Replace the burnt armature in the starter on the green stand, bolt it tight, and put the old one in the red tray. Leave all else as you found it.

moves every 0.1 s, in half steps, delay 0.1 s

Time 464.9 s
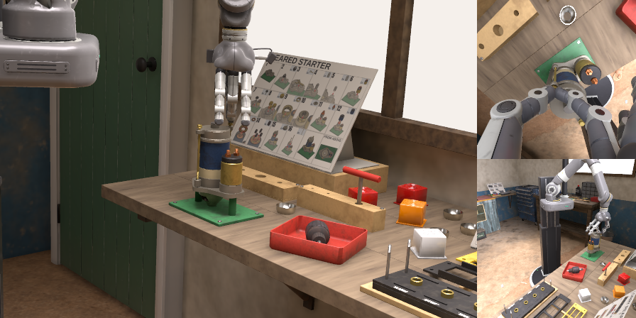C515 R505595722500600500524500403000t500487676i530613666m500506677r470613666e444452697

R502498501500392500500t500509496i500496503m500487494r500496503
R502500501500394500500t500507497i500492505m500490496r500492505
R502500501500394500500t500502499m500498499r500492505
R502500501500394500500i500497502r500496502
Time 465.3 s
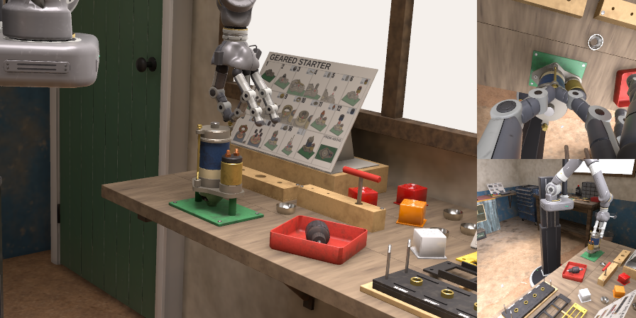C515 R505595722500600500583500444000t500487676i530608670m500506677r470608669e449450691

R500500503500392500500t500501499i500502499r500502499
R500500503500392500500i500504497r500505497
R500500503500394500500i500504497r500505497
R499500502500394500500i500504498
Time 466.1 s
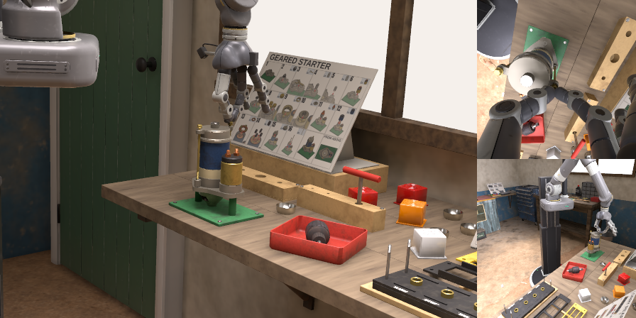C515 R505595723500600501537499593000t500486676i530609668m500506677r470609668e463448677

R498500499498394499500r500501500
R498500499498394499500
R497500497500392500500
R497502497500394500500
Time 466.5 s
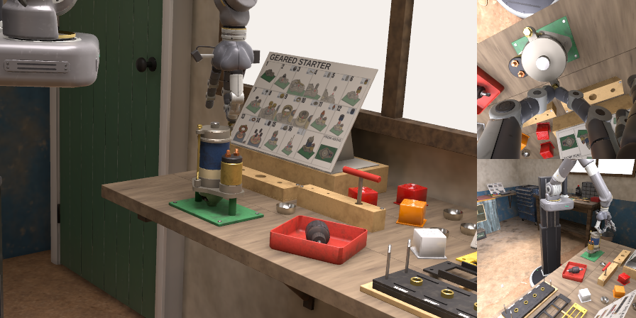C515 R504595723501600500456500590000t500486676i530610668m500506677r470611668e468449670

R500502497500394500500
R498500499499392502500
R500498497498392499500
R500500497500392500500
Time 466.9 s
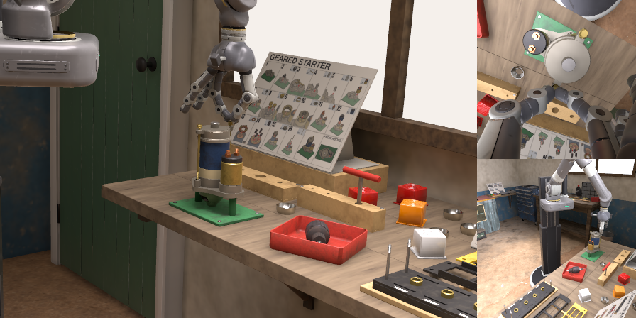C515 R504595723500600500407500538000t500486676i530610668m500506677r470610668e473451665

R500500497500394500500
R500502497500402500500
R498510499500440500500
R500516500500488500500t500503499
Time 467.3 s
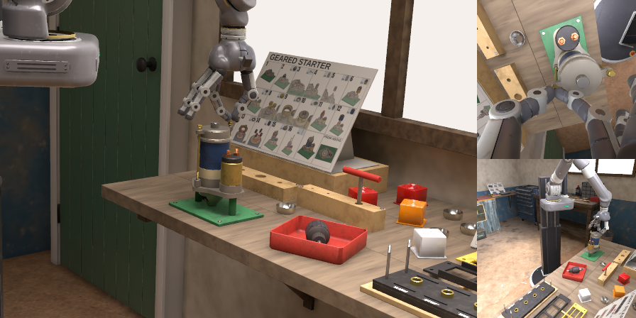C515 R504595722500600500411500454000t500486676i530610668m500506677r470610668e479454659

R499512502500544500500t500505498i500502499m500494498r500501499
R500512503500590500500r500502498
R502512504500608500500i500503498r500503498e475490536
R502510504500610500500e474492538
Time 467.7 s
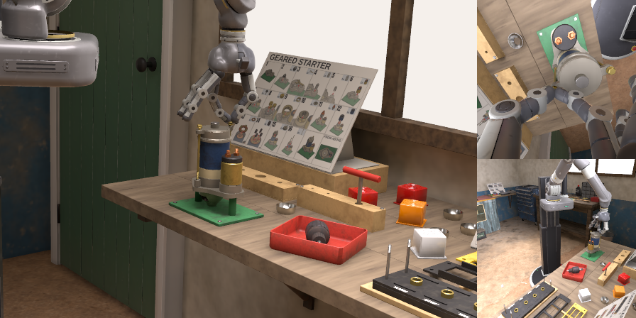C515 R504596722500600500400500493000t500486676i530612667m500506676r470611667e475453663

R503510503502612501500t500506498i500502499m500493498r500502499e476494535
R503510503502612501500e477496533
R504512501500610500500
R504510501500610500500
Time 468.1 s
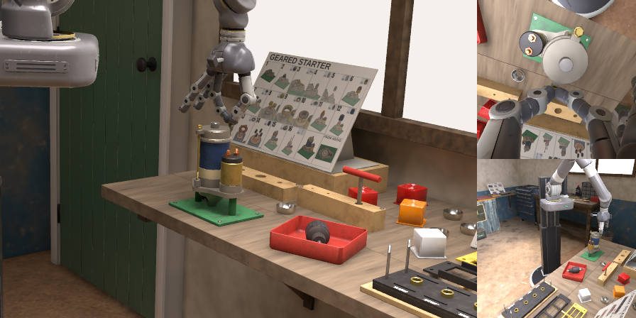C515 R504596723500600501428500570000t500486676i530614665m500506676r470614666e470450670

R504510501499610502500
R506512499499610502500
R504512498500610500500
R504510498500612500500
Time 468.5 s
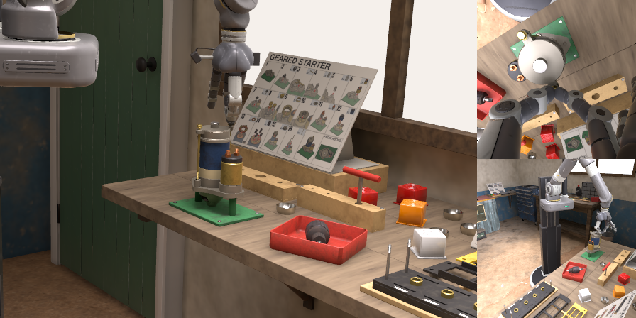C515 R504596723500600500493500600000t500486676i530614666m500506676r470614666e466450675

R505510497500612500500
R504512495500610500500
R503512497500610500500
R501510496500612500500
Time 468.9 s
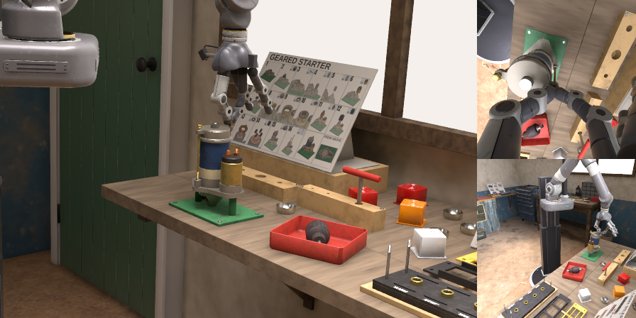C515 R505596723500600500570500572000t500486676i530614666m500506676r470614666e460449681

R501510496500612500500
R501512496500610500500
R499512494500610500500t500507498i500498501m500492498r500498501
R498510496500610500500m500491497r500497502
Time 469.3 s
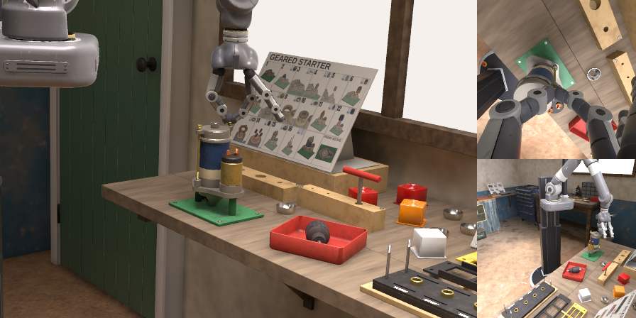C515 R505596722500600500599500486000t500486676i530614666m500506676r470614666e453450689

R498512496500610500500t500508497i500497502m500490496r500496502
R497512497500610500500t500509497i500496502m500488496r500496502
R497512497500610500500t500510496i500495503m500487495r500496503e464520543
R496512499499612502500e463522544
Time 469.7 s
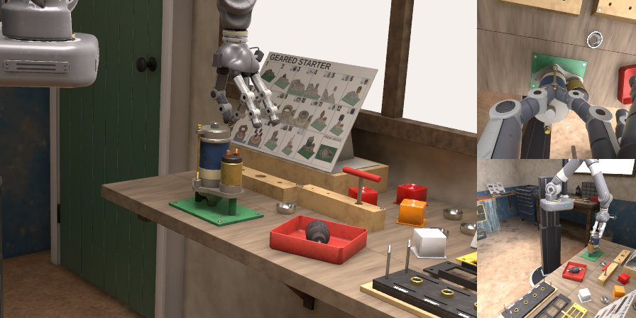C515 R505596722500600501556500417000t500487676i530610668m500505676r470609668e445452697

R496512499499612502500t500511496i500496503m500485494r500496503e466524544
R497512500500610500500t500512495i500496503m500484493r500496502
R496512502500610500500t500513495i500495503m500483493
R497512503500602500500i500496502m500482492r500496502
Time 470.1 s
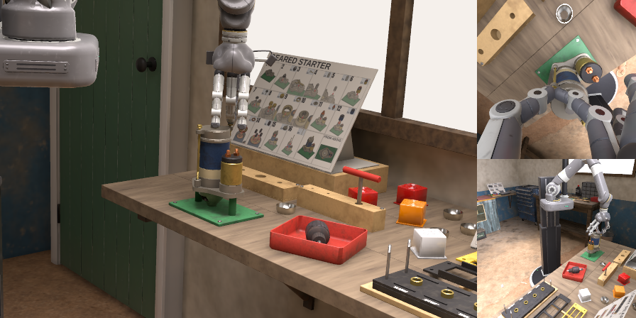C515 R504596721500600501475501403000t500487676i530605671m500505676r470605671e438456705

R499512504500564500500t500514494i500496502m500481491r500495502
R500512503i500496502m500480490r500495503
R500512503500504500500t500515493i500495502m500479489r500495503
Ri500495502r500496502
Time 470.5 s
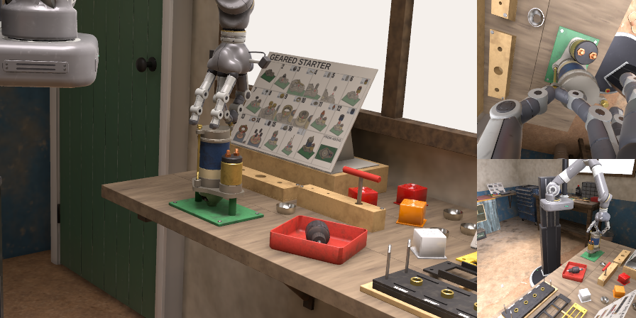C515 R504596721500600501441501419000t500487676i530601673m500505676r470600673e435458708

R500510503i500496502r500496502
R500502503m500479490r500497501
R502494501500494500500i500498501
R502494501500456500500
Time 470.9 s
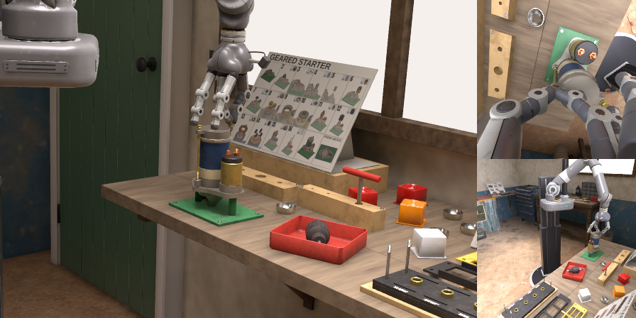C515 R504596721500600501441501419000t500488675i530596676m500505676r470596676e434458708

R503496500500414500500t500513495m500482492r500499501
R506498499500396500500t500512495
R504498501500392500500i500502499m500483492r500501499
R502500501500392500500i500503499m500482491r500502499
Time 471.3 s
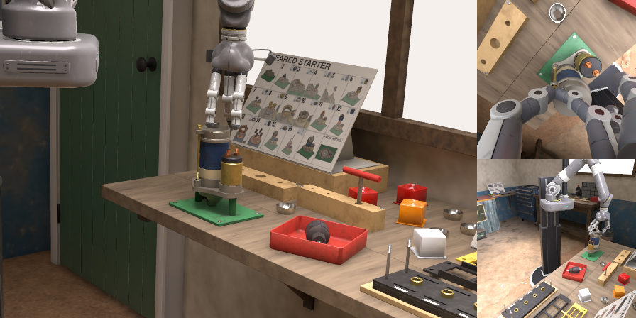C515 R505595721500600500503500400000t500487676i530595676m500505677r470595676e442453700

R502500501500392500500m500483492r500503498
R502500501500392500500t500508497i500504498m500489495r500504498
R503500503500394500500t500505498i500507496m500494497r500508496
R502500501500394500500t500503499i500507496m500497499r500508496
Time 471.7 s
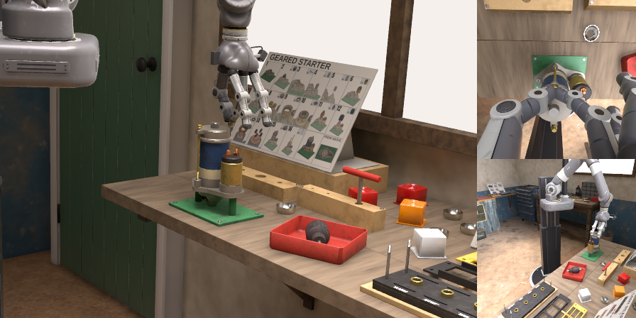C515 R505595722500600500569500428000t500487676i530598675m500505677r470598675e447451694

R502498501500392500500t500502499i500508496m500498499r500508496
R500500503500392500500i500506497r500506497
R500500503500394500500i500505497r500504497
R499500502500394500500r500503498
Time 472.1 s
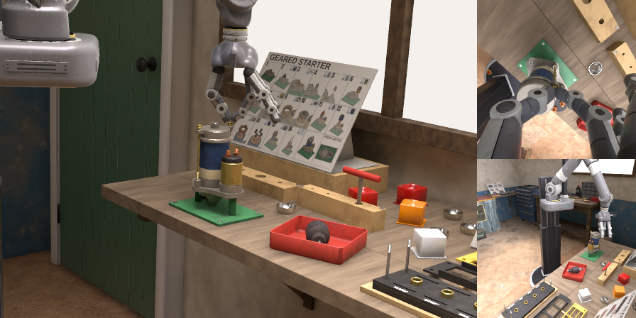C515 R505595722501600500600499504000t500486676i530607670m500506678r470607670e454449687

R499500502500392500500
R499500502500394500500i500501499
R499500502499394502500
R497500500499394502500
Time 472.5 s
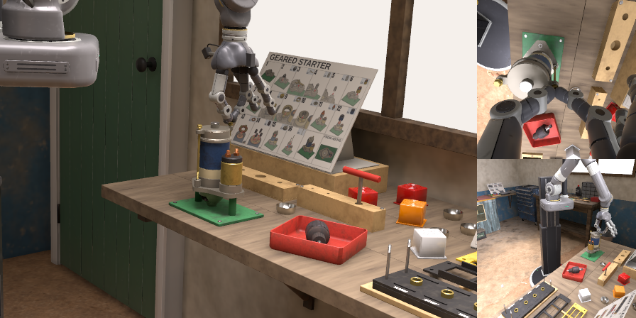C515 R505595723501600500564499576000t500486676i530609668m500506678r470610668e460449680

R497500500500392500500i500501500
R498500499500392500500m500498499
R498500499500394500500e522504477
R498500499500394500500t500502499
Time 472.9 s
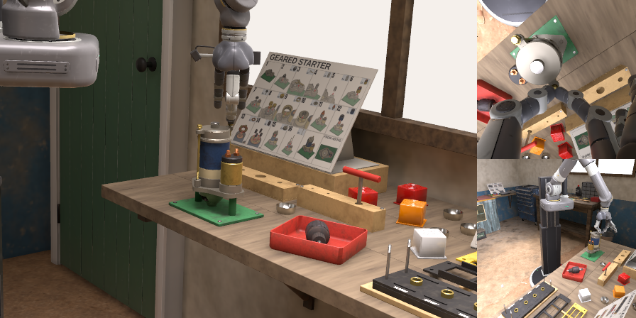C515 R504595723500600500486500599000t500486676i530611668m500506678r470610668e466449674

R497502497500392500500
R497502497500392500500
R498500496500394500500
R500498497500394500500
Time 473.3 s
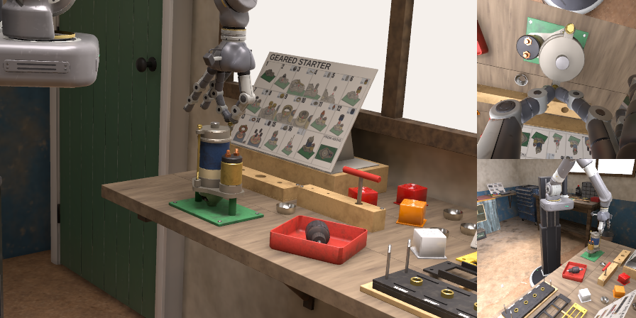C515 R504595723500600500417500556000t500486676i530611668m500507678r470610668e471451668

R500500497500392500500
R500502497500392500500
R500502497500400500500m500497499
R501508498500440500500
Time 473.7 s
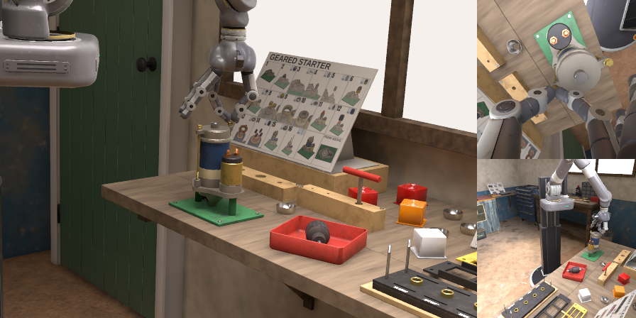C515 R504595722500600500403500476000t500486676i530611668m500507678r470610668e477453661

R500516500500490500500
R499512502500544500500
R499510502500588500500t500504498i500501499m500494498r500502499
R500510503500608500500t500505498i500502498r500503498
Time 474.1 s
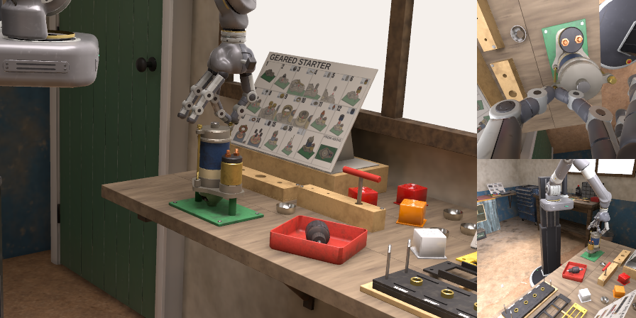C515 R504596722500600500407500464000t500486676i530611668m500506677r470610668e478454660

R502510504500612500500i500503498e472490539
R502510504500612500500
R503510503500610500500t500504498
R503510503500610500500t500505499m500494499r500501499
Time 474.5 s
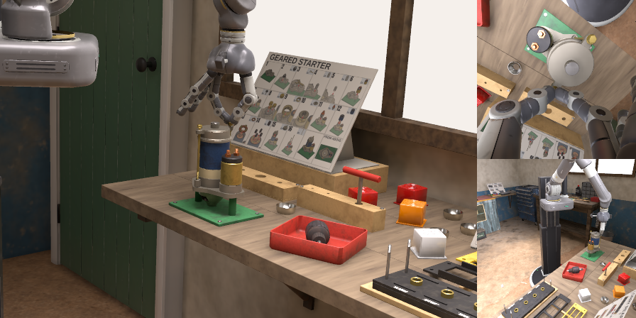C515 R504596723500600500415500553000t500487675i530614666m500506676r470613666e471451669

R504510501500612500500
R504510501502610501500
R506510499502610501500
R506510499500612500500
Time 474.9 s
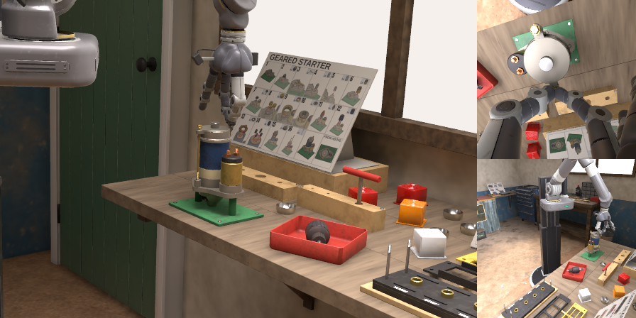C515 R504596723500600500472500596000t500487676i530614666m500505677r470614666e467450674

R504510498500612500500
R504510498500610500500
R505510497500610500500
R504510495500610500500
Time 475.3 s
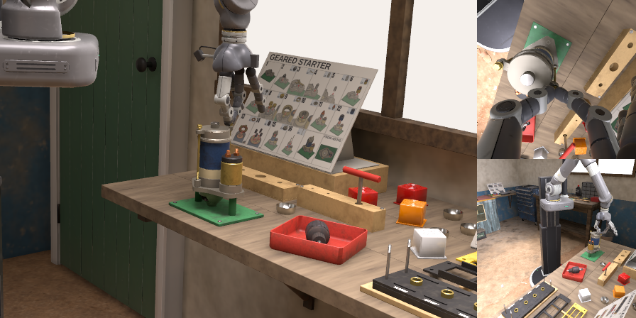C515 R505596723500600500562500579000t500487676i530614666m500506677r470614665e460449682

R504510495500610500500
R501510496500612500500
R501510496500612500500
R499510494500610500500e469512540
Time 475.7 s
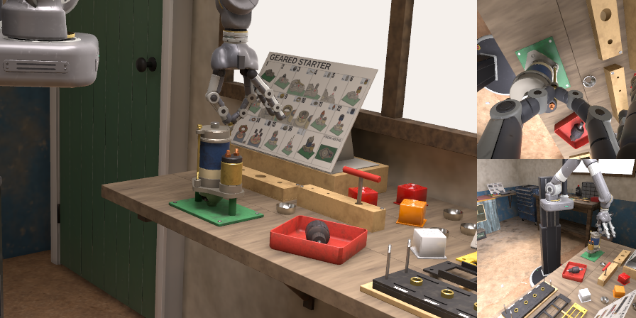C515 R505596723500600500599500517000t500486676i530614666m500506677r470614665e455450687

R499510494500610500500e467512540
R498510496500610500500
R498510496500610500500
R497512497500612500500
